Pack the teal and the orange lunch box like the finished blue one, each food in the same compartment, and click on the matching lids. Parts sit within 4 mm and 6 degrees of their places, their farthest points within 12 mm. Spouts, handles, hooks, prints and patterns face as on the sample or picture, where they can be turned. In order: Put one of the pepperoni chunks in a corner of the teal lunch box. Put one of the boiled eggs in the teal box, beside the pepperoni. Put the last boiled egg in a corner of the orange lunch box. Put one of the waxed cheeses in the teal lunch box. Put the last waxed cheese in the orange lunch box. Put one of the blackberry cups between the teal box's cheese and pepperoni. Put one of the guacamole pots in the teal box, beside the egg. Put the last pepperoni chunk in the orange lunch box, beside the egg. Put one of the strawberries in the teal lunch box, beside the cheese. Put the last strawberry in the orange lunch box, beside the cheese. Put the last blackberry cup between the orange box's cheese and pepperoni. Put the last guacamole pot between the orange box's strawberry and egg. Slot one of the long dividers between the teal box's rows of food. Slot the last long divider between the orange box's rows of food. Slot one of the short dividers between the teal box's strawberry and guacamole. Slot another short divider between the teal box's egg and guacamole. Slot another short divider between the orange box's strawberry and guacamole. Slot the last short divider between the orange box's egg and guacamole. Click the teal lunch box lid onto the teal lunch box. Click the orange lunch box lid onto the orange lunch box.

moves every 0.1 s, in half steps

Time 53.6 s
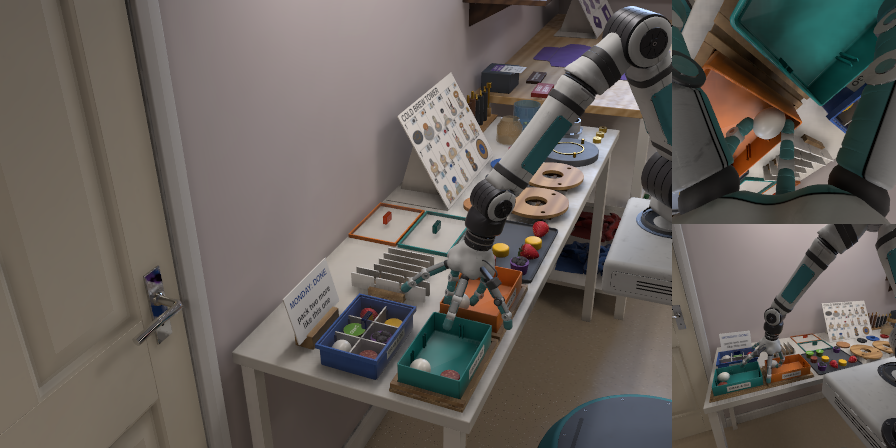C527 R556729588473596499424479561157t500381627i612464629m568594630r490524655l453485647e641595609

R496518500
R497506499
R500500500
hold
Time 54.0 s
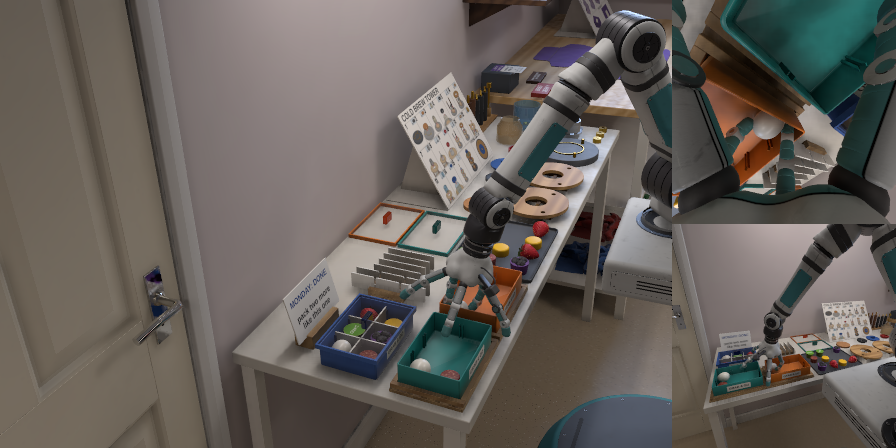C527 R555732588473596499424479561157t500381627i612464629m568594630r490523655l453485647e639597609

hold
Rl489496500
Rl487496500
Rl487496500
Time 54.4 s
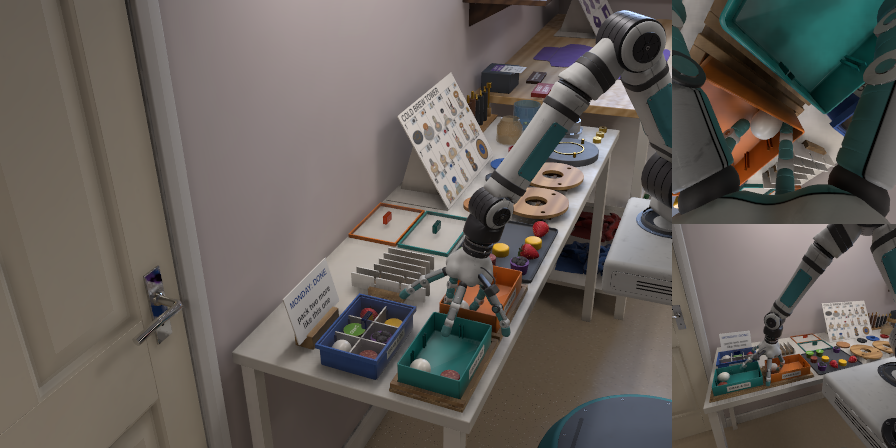C527 R555732588473596499424479561157t500381627i612464629m568594630r488522656l443482647e639596609

Rl495498500
Rl502500500
hold
hold
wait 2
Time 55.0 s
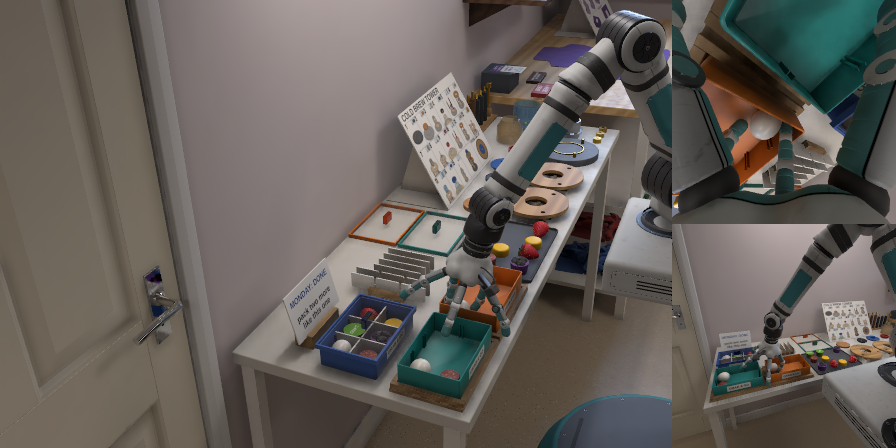C527 R555732588473596499424479561157t500381627i612464629m568594630r488522656l443482647e639596609

R503484501
R502468499
R502442499
R500422500
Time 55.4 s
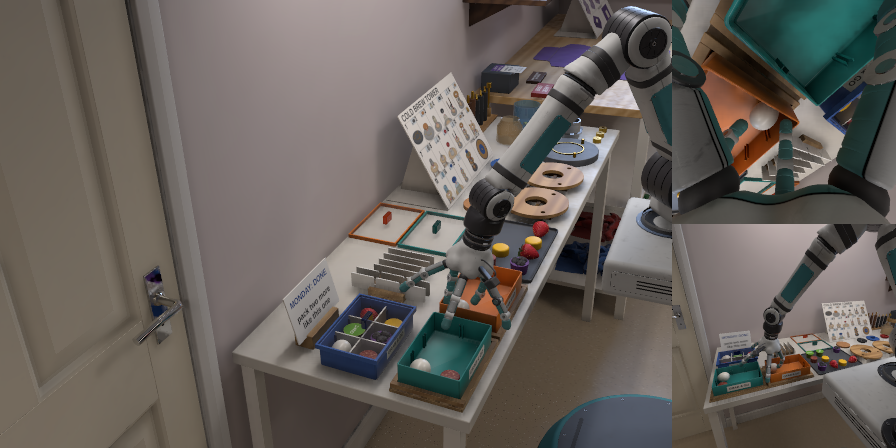C527 R555725588473596499424479561157t500381627i612464629m568594630r488522656l443482647e643594610

R501430502
R503454501
R503476501
R501490502
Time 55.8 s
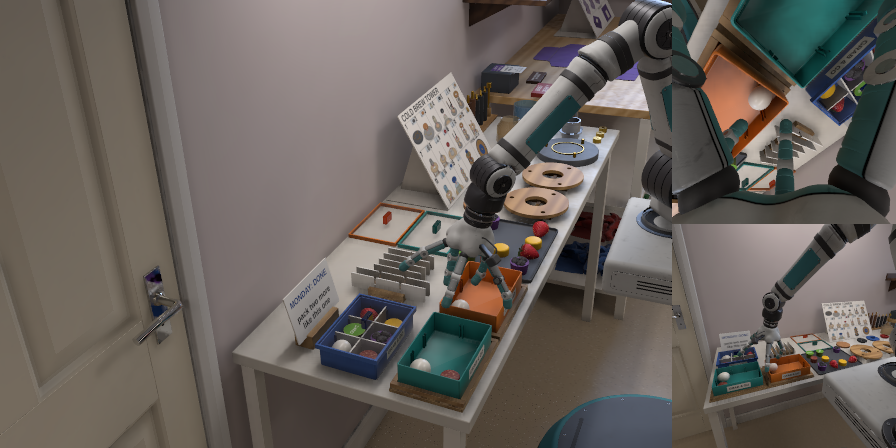C527 R555714588473596499424479561157t500381627i612464629m568594630r488522656l443482647e650592612

R501496502
hold
hold
Rm494492507l489496500
Rm493490509l487496499
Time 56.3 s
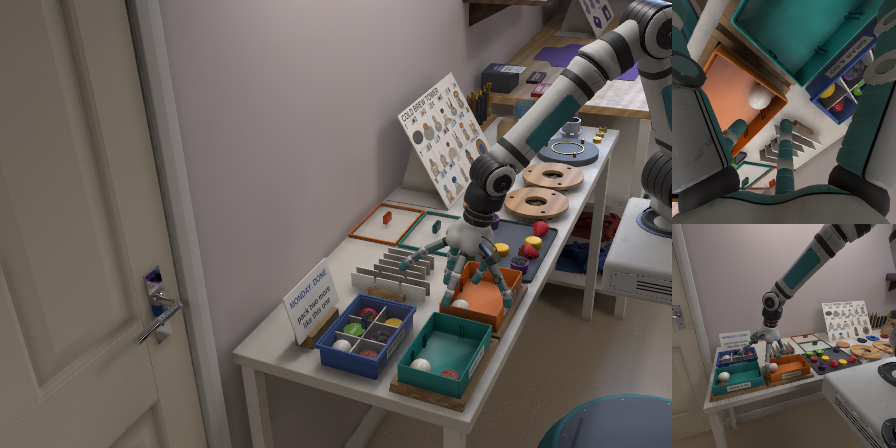C527 R555714588473596499424479561154t500381627i612464629m566590633r488522656l438480647e650592612

Rm493490508l487496499
Rm492490507l487496498
Rm492489507l487496497
Rm492489506l487496496
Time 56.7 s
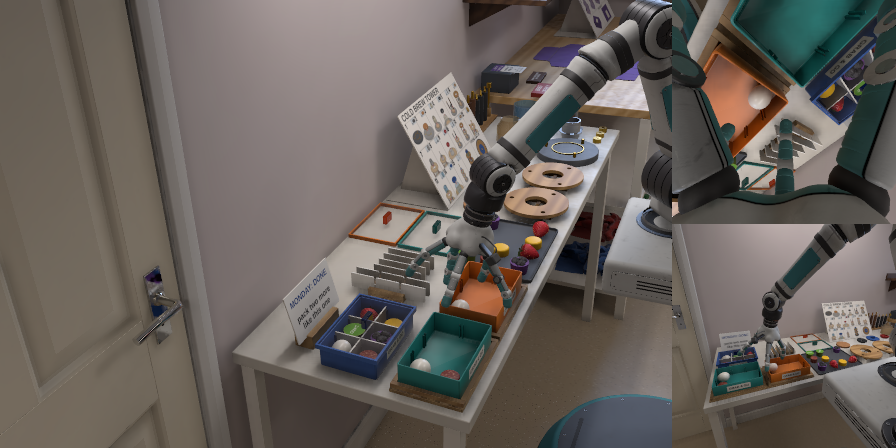C527 R555714588473596499424479561144t500381627i612464629m556578643r488522656l422475645e650592612

Rm492489506l487496496
Rm493490504l487496495
Rm494492503l487496494
Rm496494502l488496494
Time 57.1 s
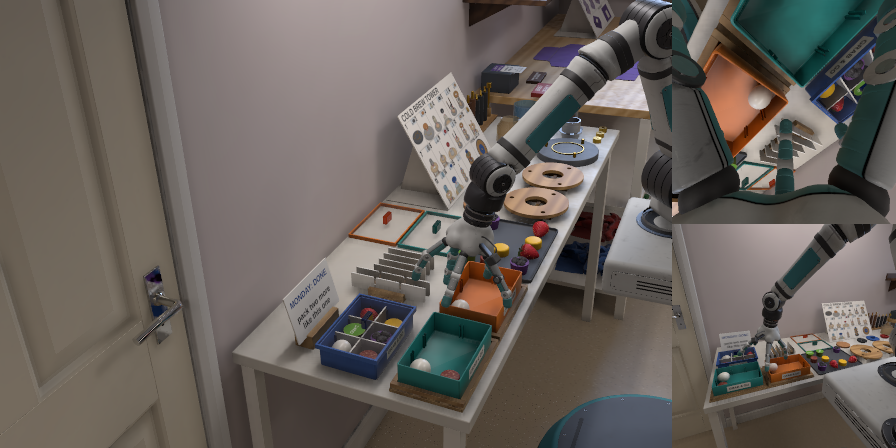C527 R555714588473596499424479561134t500381627i612464629m548566648r488522656l407470639e650592612

Rm496495501l491497495
Rm497496500l494498497
R502498503m498497500l495498498
R510498515502496499500m498497500
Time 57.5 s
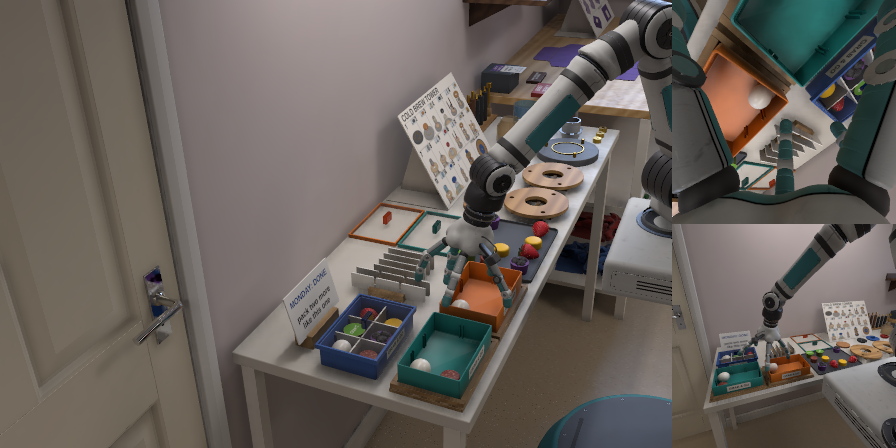C527 R555714589473596499423479561130t500381627i612464629m545562648r488522656l398467635e650592612

R519498530505492497500m498496500l496498498
R535500556508486495500m498496500l496498498
R549502580512478492500m498497499l496499498
R556500595515472490500m497497499l496499497
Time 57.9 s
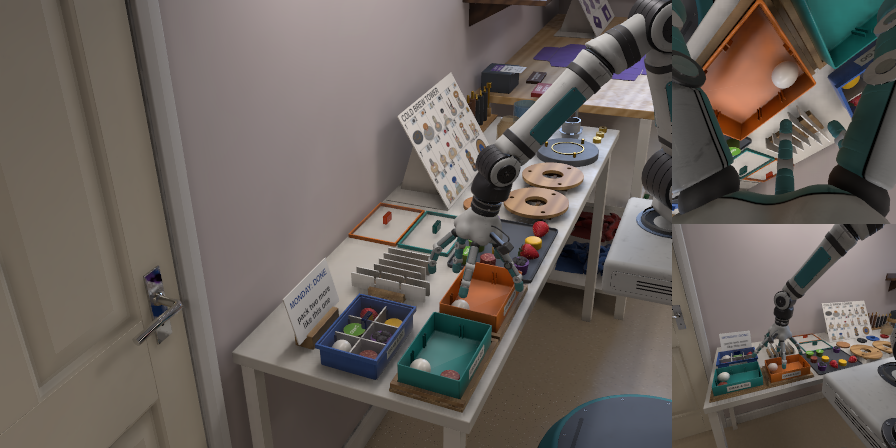C527 R563714603477597502415479548127t500381627i612463629m542557648r488522656l393465633e655590615

R559502600519468488500m497497499l496499497
R560502602519466485500m497496499l496499497
R560502602518466484500
R560504602518464484500l496499498
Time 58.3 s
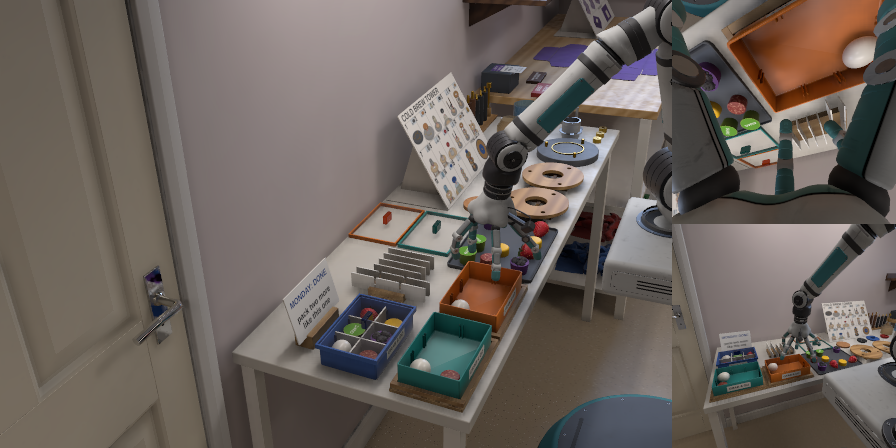C527 R577715625486598510404484521123t500381627i612463629m539553647r488522656l391465631e663588619

R561504603518464484500l497499498
R561502603517464482500
R559502604516466480500
R559502604516466480500
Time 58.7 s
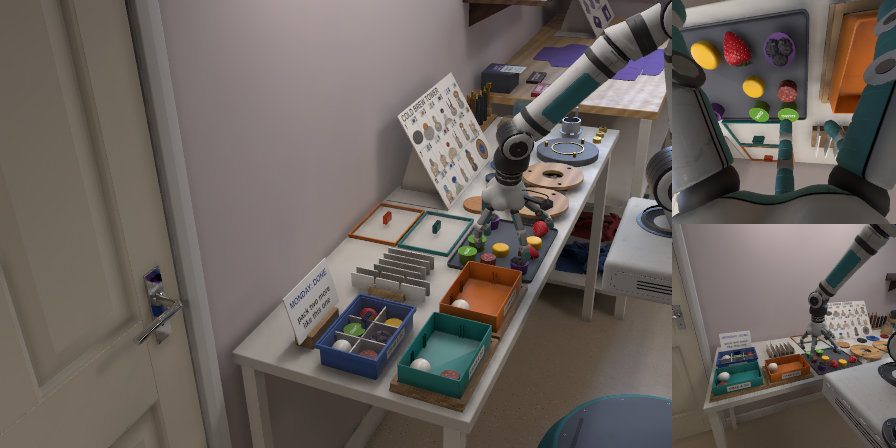C527 R590716648495598519400496493123t500381627i612463629m538553646r488522656l388464629e668587622

R557504601514468481500
R555516593513472483500
R548526579509476485500
R529530550506484491500
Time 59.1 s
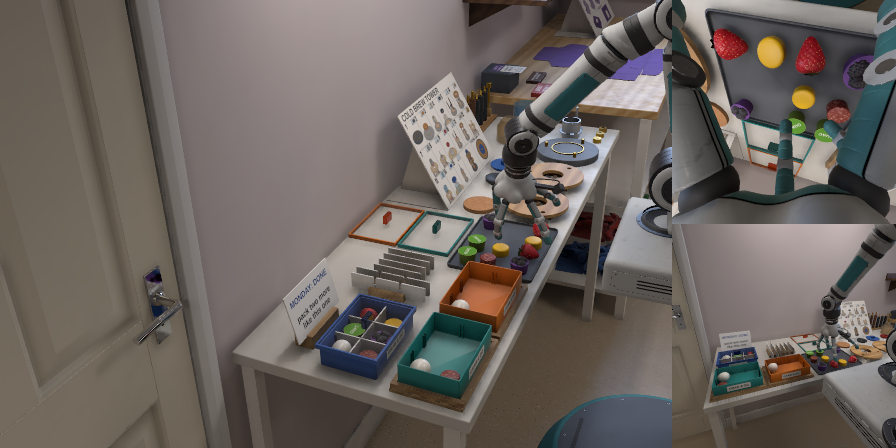C527 R601720667502597525404509473123t500381627i612463629m538553646r488522656l388464629e668588624

R511528521504494495500
R503518505503498498500
R501508502
hold
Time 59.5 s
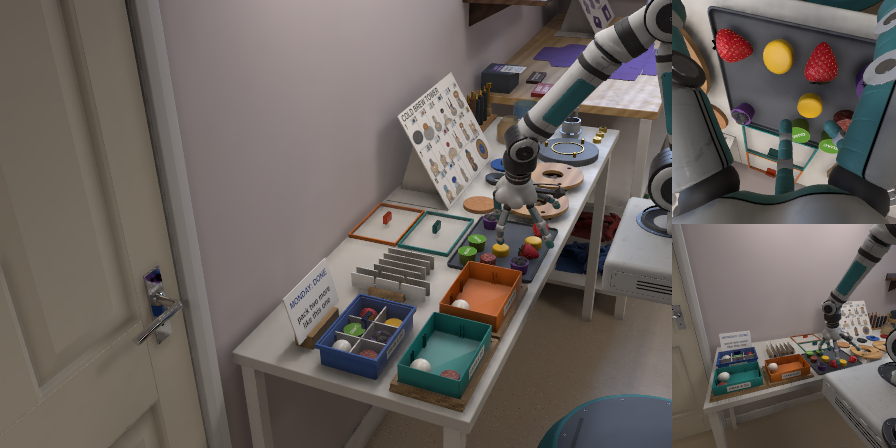C527 R602724668503596527405511471123t500381627i612464629m538553646r488522656l388464629e664588626

hold
hold
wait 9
R503512501500502500500
R504526500
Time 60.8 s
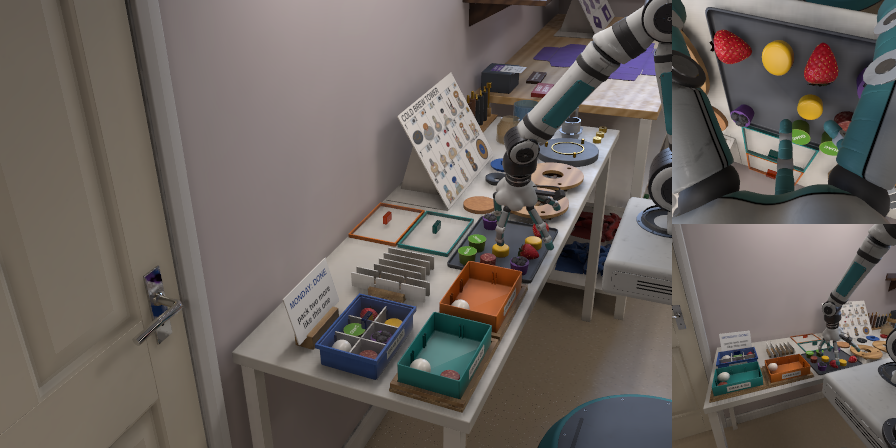C527 R602726668503596527405511472123t500381627i612464629m538553646r488522656l388464629e663588626

R503536501
R503540501
R503534501
R502522499
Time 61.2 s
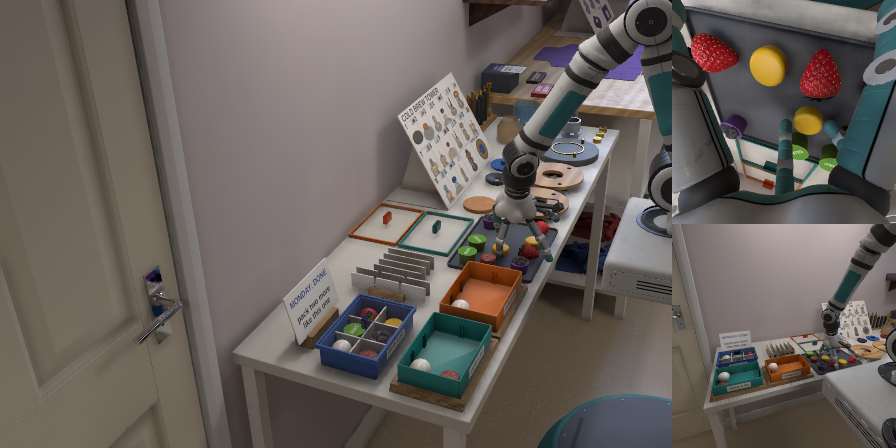C527 R602733668503596527405511472123t500381627i612464629m538553646r488522656l388464629e655590629

R503510501
hold
hold
hold
R502500499500502500500m494492500
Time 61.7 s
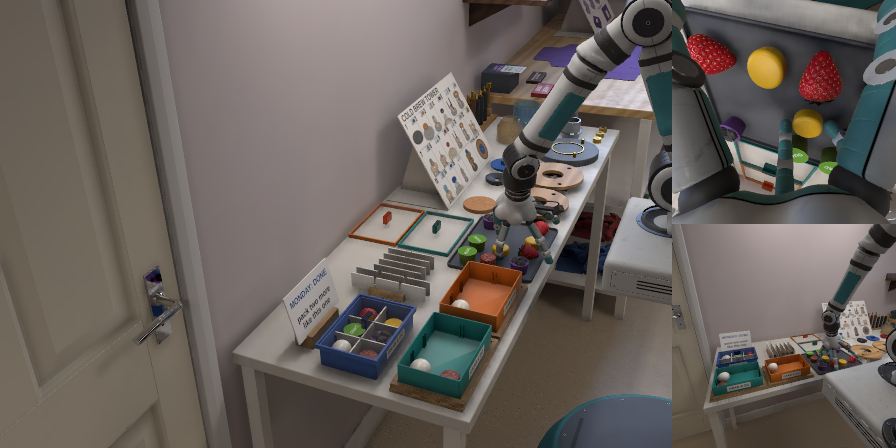C527 R602734668503596527405511472123t500381627i612464629m538553646r488522656l388464629e654590629

hold
hold
Rm497496500
Rm496495500
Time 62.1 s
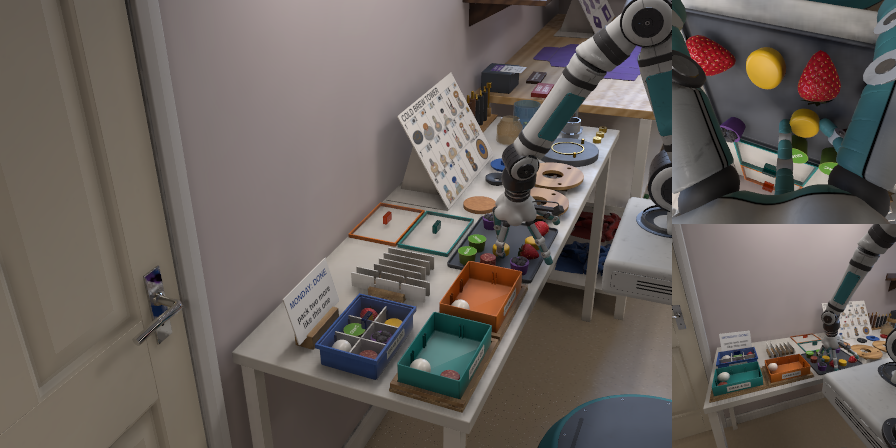C527 R602735668503596527404511473117t500381627i612464629m534546647r487521656l388464629e654591629

Rm495494500
Rm495494500
Rm495495500
Rm495497499
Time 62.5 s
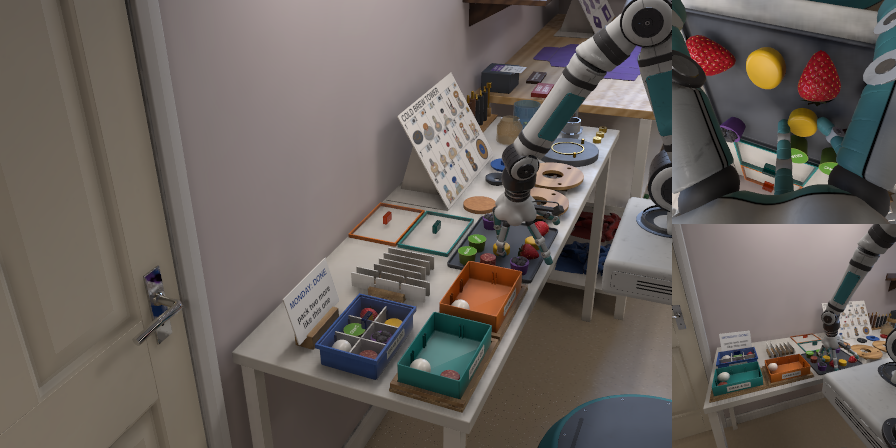C527 R602735668503596527404511473115t500381627i612464629m532542647r485520656l388464629e654591629

Rm496500499
hold
hold
R501482502
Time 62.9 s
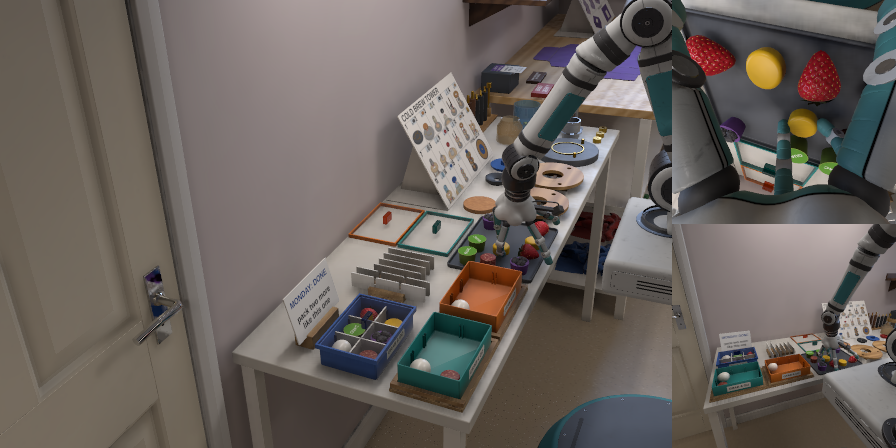C527 R602734668503596527404511473116t500381627i612464629m531544646r485520656l388464629e654591629

R503462501
R500432493501504502500
R495416477500510500500
R481438441500518500500
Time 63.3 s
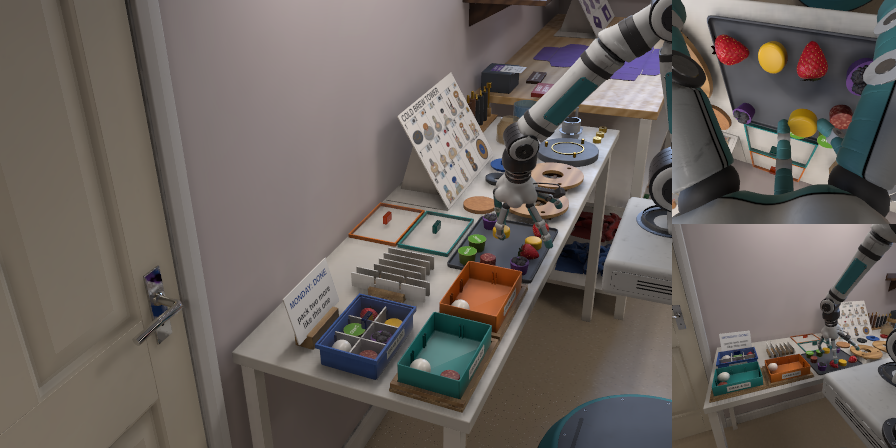C527 R601719664504596527403510478116t500381627i612463629m531544646r485520656l388464629e665588624

R469474406500524500500
R464494388498528501500
R462500384497530499500
R465502385497532499500
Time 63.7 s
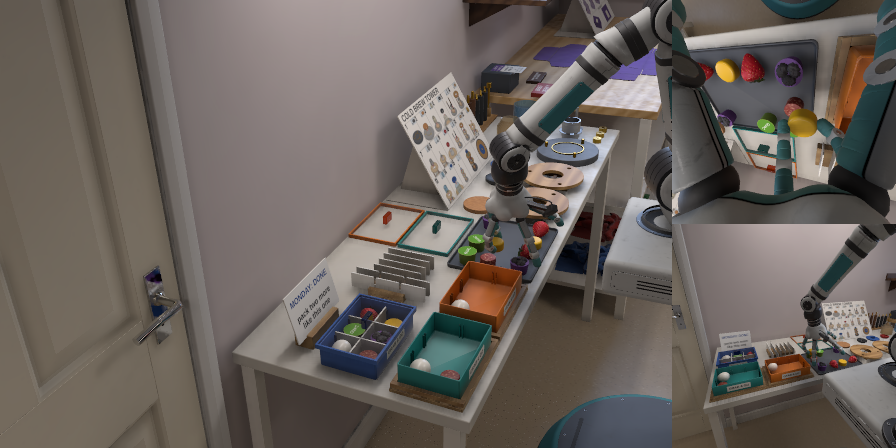C527 R593718639510596526401511500116t500381627i612464629m531544646r485520656l388464629e662588621

R463502386498532501500
R463502386498534501500
R465502385497534499500
R465500385497532499500
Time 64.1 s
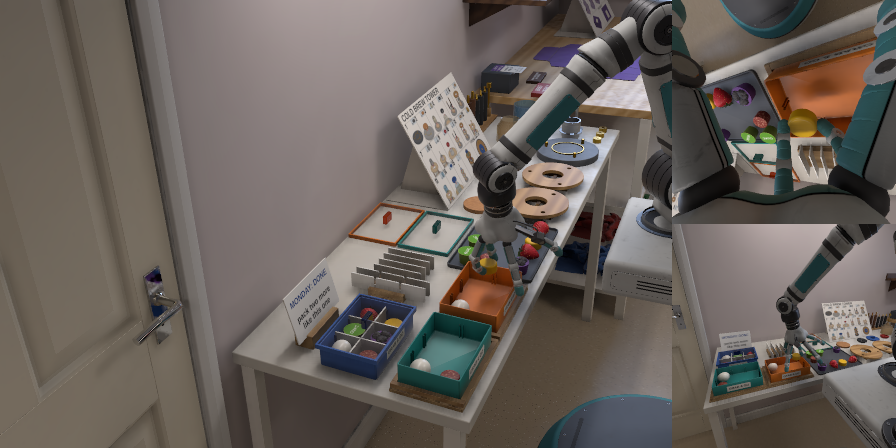C527 R585718613516596523404510525116t500381627i612464629m531544646r485520656l388464629e652591616

R463500386498532501500
R463502386498534501500
R465502385498532501500
R465502385498530501500
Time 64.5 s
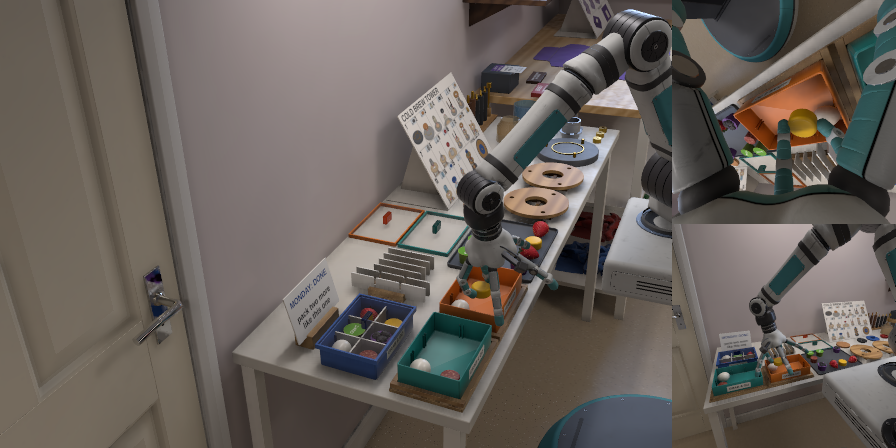C527 R576718588521596518412510547116t500381627i612464629m531544646r485520656l388464629e641596607

R463500386498528501500
R464500392498526501500
R469502403498520501500
R479506430498512501500
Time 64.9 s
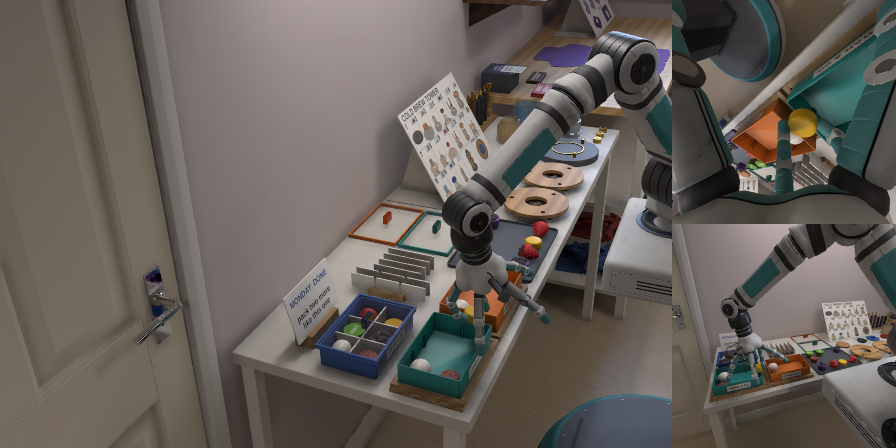C527 R569718565523596514422510561116t500381627i612464629m531544646r485520656l388464629e632603597

R489510460
R496508486
R501504497
hold
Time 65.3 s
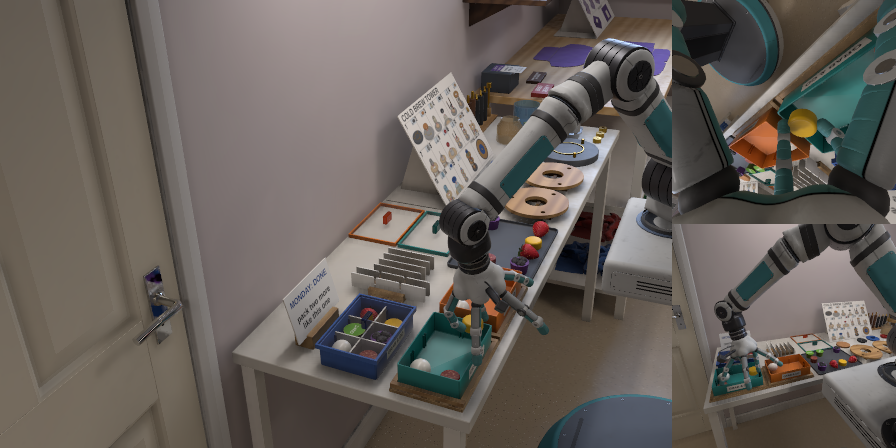C527 R568720561523596514422510562116t500381627i612464629m531544646r485520656l388464629e630605594

hold
hold
R503516501499498498500
R503534501
R503546501500498500500
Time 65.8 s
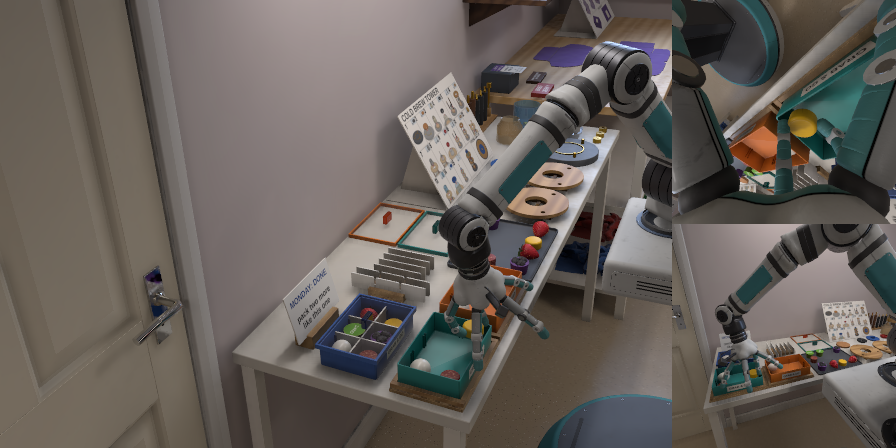C527 R568724561524596514422511561116t500381627i612464629m531544646r485520656l388464629e628607593

R503546501
R504536502
R504520502
R504508502
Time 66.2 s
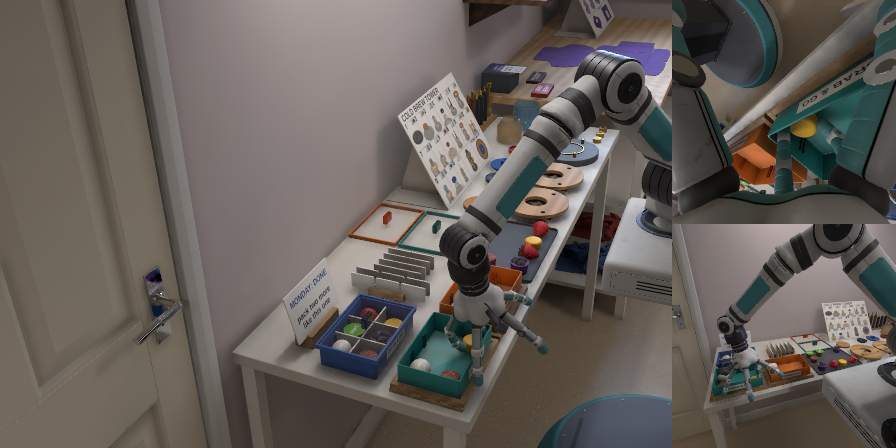C527 R568732562524596514421511561116t500381627i612464629m531544646r485520656l388464629e625610592

hold
hold
hold
Rm507509500
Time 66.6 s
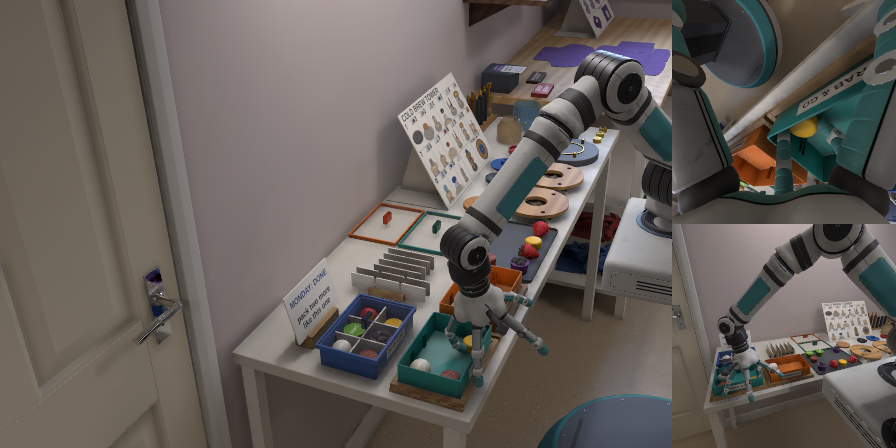C527 R568733562524596514421511561116t500381627i612464629m531544646r485520656l388464629e625610592

Rm508511500
Rm508511500
hold
Rm500501500
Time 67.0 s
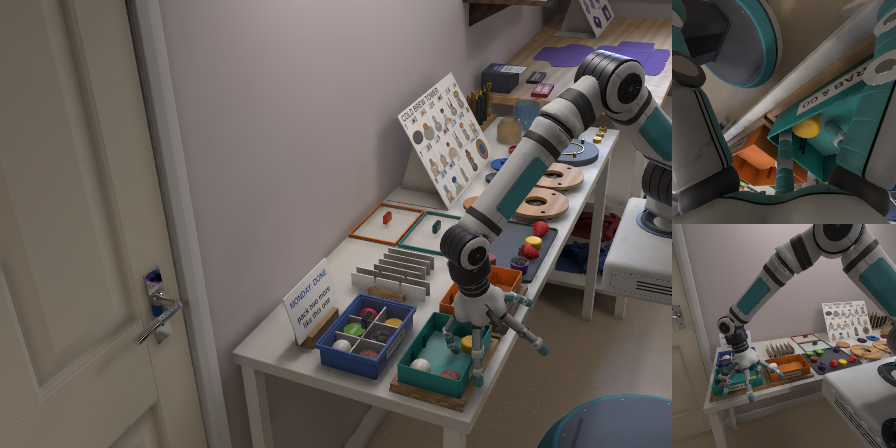C527 R568733562524596514421511561125t500381627i612464629m539555647r487522656l388464629e625610592

Rm499498500
hold
hold
Rm500499500
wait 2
R503486501
R506468501
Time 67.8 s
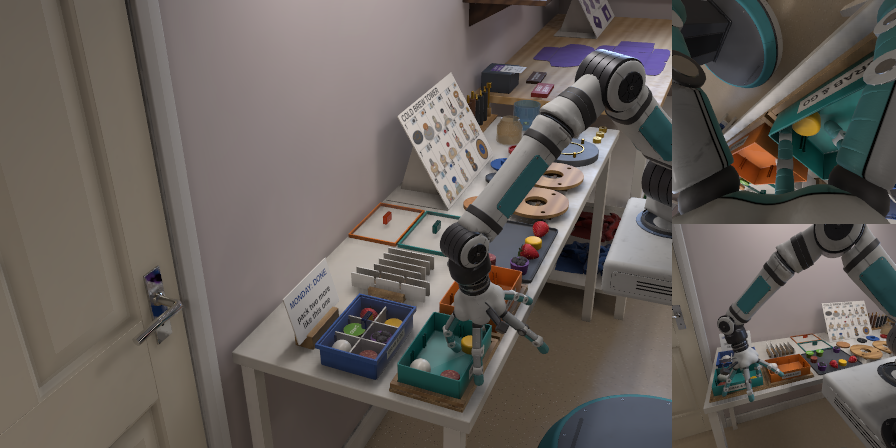C527 R569731562524596514421511561124t500381627i612464629m538553647r487522656l388464629e625609592

R508438505
R511418514500504500500
R529436553498510501500
R546468591498516501500
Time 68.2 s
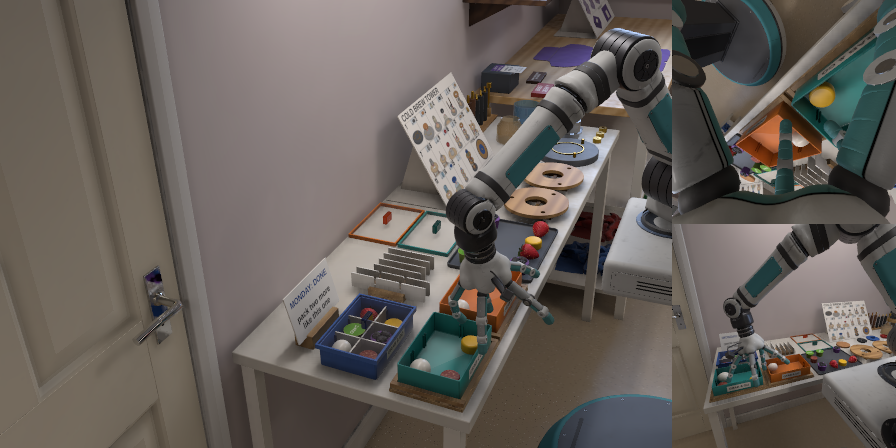C527 R573717570524596512424511565124t500381627i612464629m539553647r488522656l388464629e634602598

R557488611501520502500
R558496613501522502500
R558498613500524500500
R559498614500524500500
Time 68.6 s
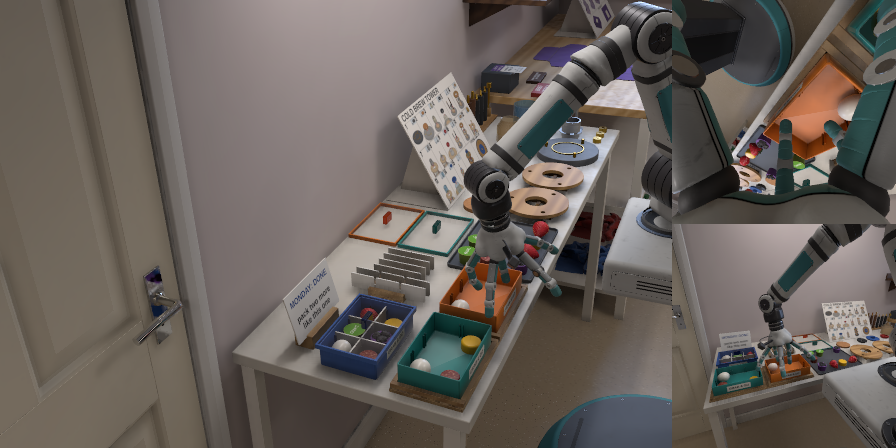C527 R585716595524597507437510577124t500381627i612464629m539553647r488522656l388464629e646593610

R559498614502524499500
R559498614502524499500
R558498613502524499500
R559500614502526499500
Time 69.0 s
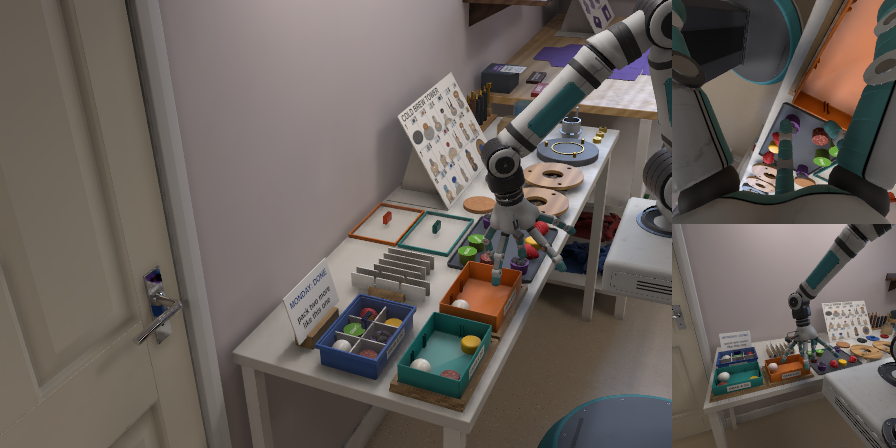C527 R598716619526597502453511587124t500381627i612464629m539553647r488522656l388464629e658589619

R557500615503524501500
R557498615502524499500
R559498614502524499500
R558502613503522498500
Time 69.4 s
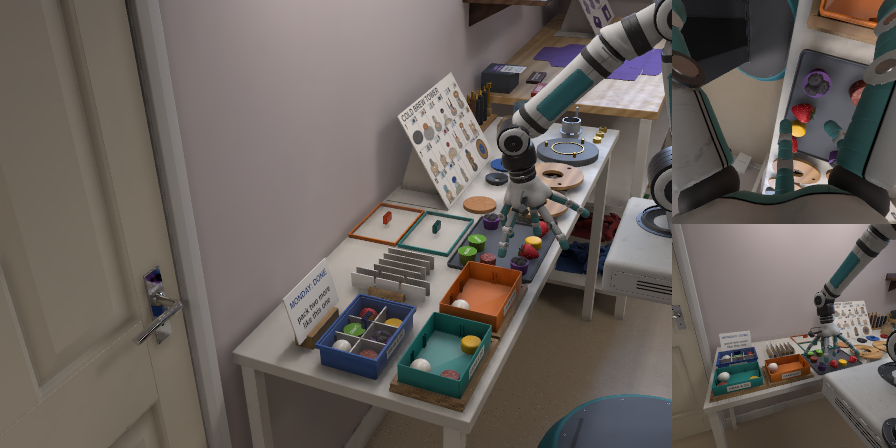C527 R611717644525597497470511595124t500381627i612464629m539553647r488522656l388464629e666588623

R554510608503518498500
R546520594501516497500
R529528560501510497500
R510530527503504498500
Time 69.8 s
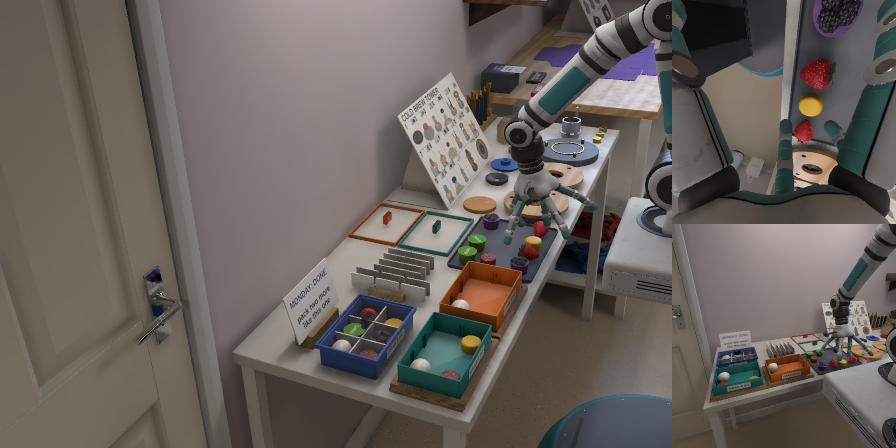C527 R619722661526596494480511597124t500381627i612464629m539553647r488522656l388464629e665588628

R503520508
R501508502
R501502502
hold
hold
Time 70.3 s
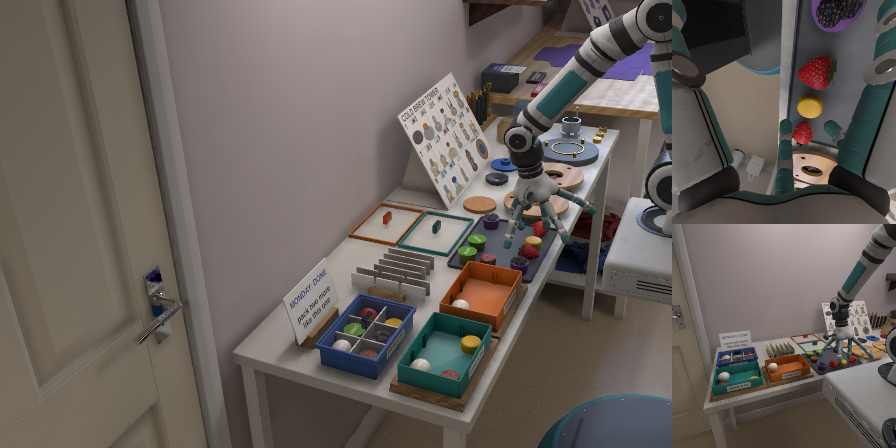C527 R619724661527596495480510598124t500381627i612464629m539553647r488522656l388464629e662589629

hold
R500512500
R501526502498502501500
R503536501
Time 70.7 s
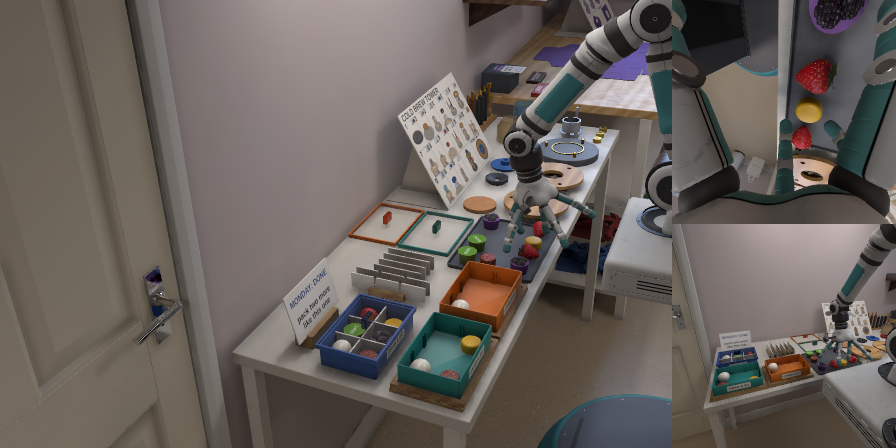C527 R619728661526596495481511598124t500381627i612464629m539553647r488522656l388464629e660589631

R503540501
R500534500
R500522500
R503510501
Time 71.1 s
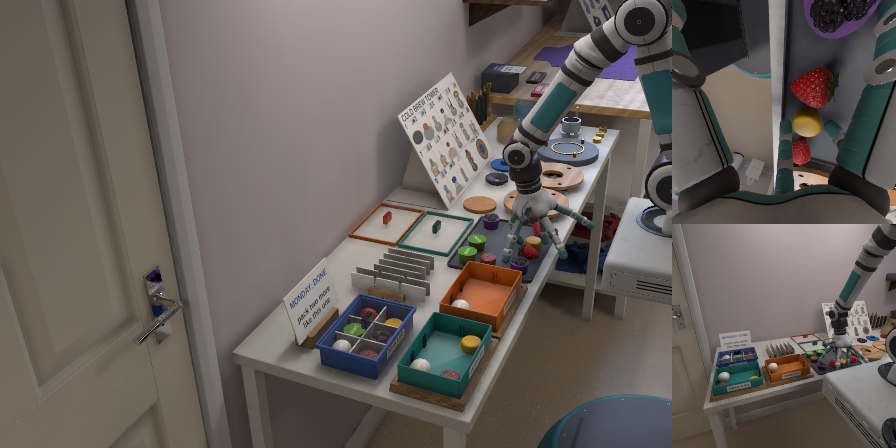C527 R619734661527596495481511598124t500381627i612464629m539553647r488522656l388464629e654591634

hold
hold
hold
Rm494491500
hold
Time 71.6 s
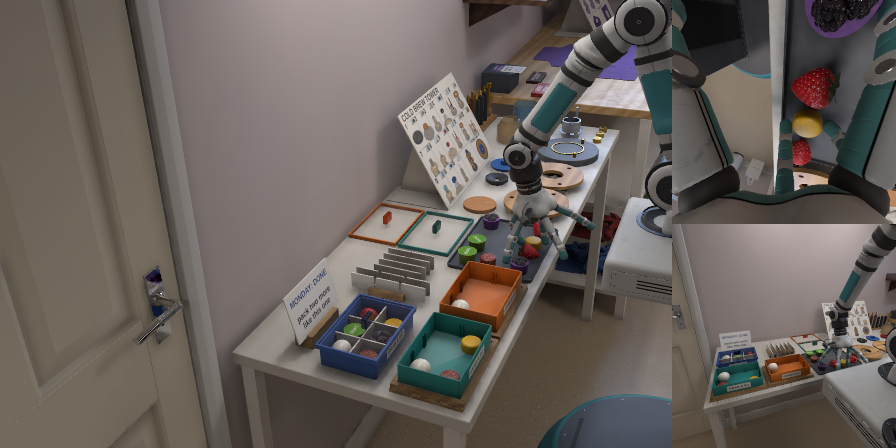C527 R619734661526596495481511598120t500381627i612464629m536549647r488522656l388464629e654591634

hold
hold
Rm497496500
Rm495496500
